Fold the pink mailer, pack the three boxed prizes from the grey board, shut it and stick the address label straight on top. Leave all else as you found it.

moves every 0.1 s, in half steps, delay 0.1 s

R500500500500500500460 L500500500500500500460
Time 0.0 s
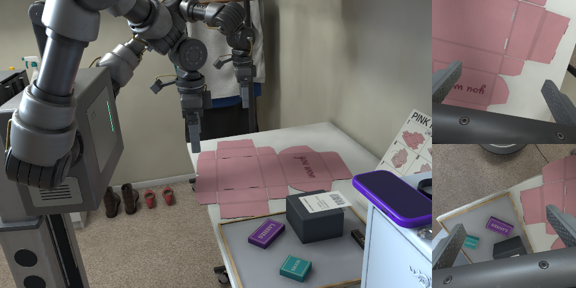C524 R481600477500600500497500600110e448499427 L517612583500600500497500600110e462532612

R502506496501528502460e526514478 L484508477497528500460
R505514488503570500460e563540444 L458522441490570498460
R509520477504602502500e572550434 L438530411488600495460
R511522473504610502460 L435532401486610493460
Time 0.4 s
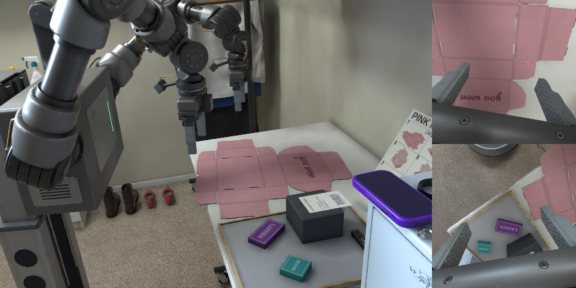C524 R482602475500600502536498593082e458505418 L510616574501600495535504593076e461533614

R511522475505612503460 L431532399485614492460
R509522479504612505460 L430534405484614487460e505512503
R507522481504614505460 L430536405484614484460e510510497
R508522478504614505461 L432534403485612482460e518510487
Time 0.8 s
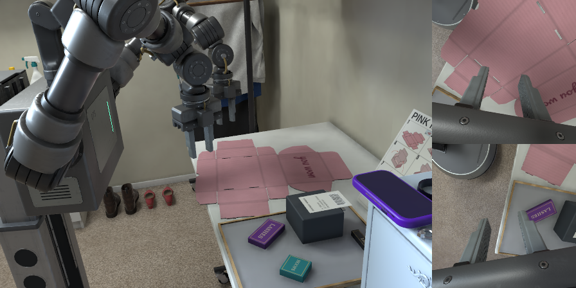C524 R484607471499600505591498541024e463510411 L496623555501599485591505541027e462535615

R511522475505614506500 L447526424488586486473
R511522475505612509500e513520468 L474512459494544492500
R510522478503612510500e511518470
R509520479503612510500e510518471
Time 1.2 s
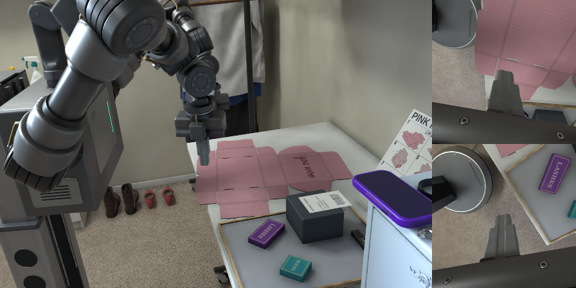C524 R486611466499600509594504465000e465514405 L490626545501598480600500503000e464536613

R509520479503614510500e511520470
R508520478505612512500e510522468
R509522477506612513500e510524468
R509522477504612515500e508524469
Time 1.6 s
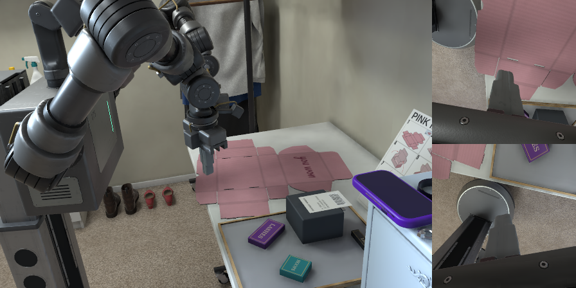C524 R488615461499599513542512410000e467518399 L489626545501598480600500503000e464536613

R510522478503614516500e508522469
R509522479503614516500e507522471
R509522477504614517500e505524469
R509522477504612517500e505524469
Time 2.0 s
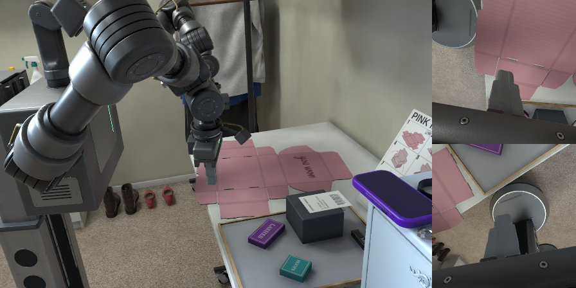C524 R490620457499599516465515408000e469523393 L490626545501598479600500503000e464536613

R509522477503612519500e505524469
R509522477504612520500e504526471
R509522477502612521500e508536462
R510520478504612523500e511544460
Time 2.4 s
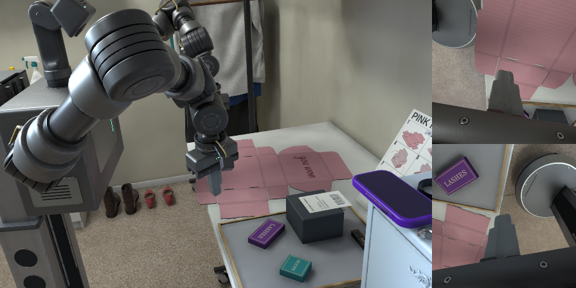C524 R492624452499598519409507459000e470529386 L490626545501598480600500503000e464536613

R507516484503584516500e508536469
R504508492502542509500e501516486
R499502498500512503500e500504497
hold
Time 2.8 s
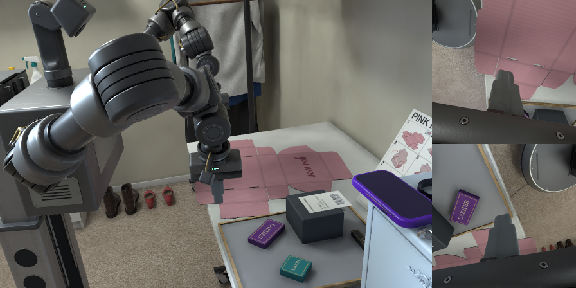C524 R493626450499598521400500497000e471533382 L490626545501598480600500503000e465536613

hold
hold
R502500499 B500500504
B500500511
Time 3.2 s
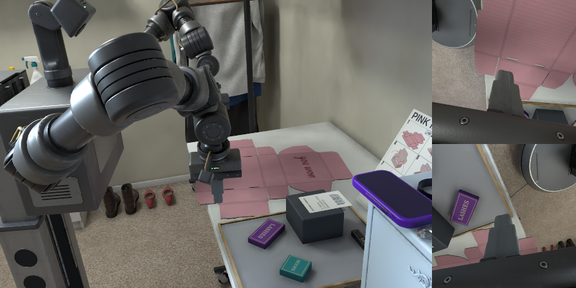C524 R493626450499598521400500497000e471533382 L489626545501598480600500503000e464536613

B500500520
B500500527
B500500534
R500500503 L498500501 B500500541
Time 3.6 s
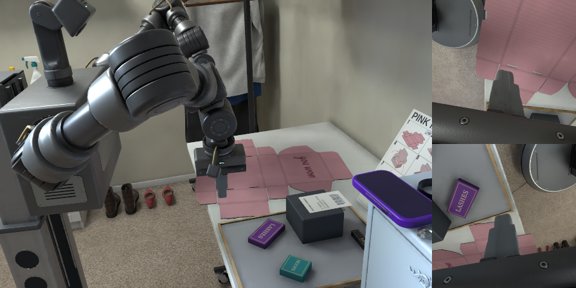C524 R496626459497598521401500489000e479533389 L485626553502598480599500511000e455536618

B500500548
B500500554
B500500559
L498498501 B500500565
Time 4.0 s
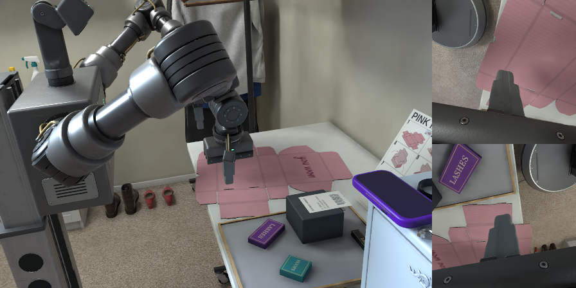C524 R500626474495598520403500476000e491533400 L476626566505598480597500524000e441536625

L498498501 B500500569
B500500575
L498500501 B500500578
B500500581
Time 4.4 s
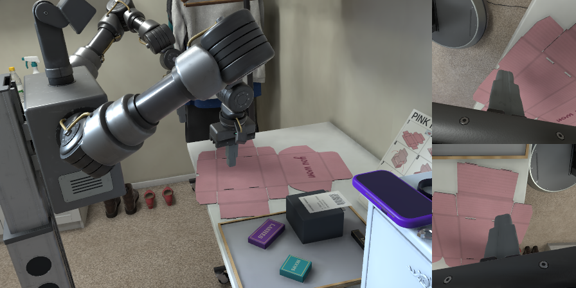C524 R501626501490598518412500453000e511533431 L457626585509598482588500547000e404536635

R500498503 B500500582
B500500584
B500500585
R499500498 B500500585
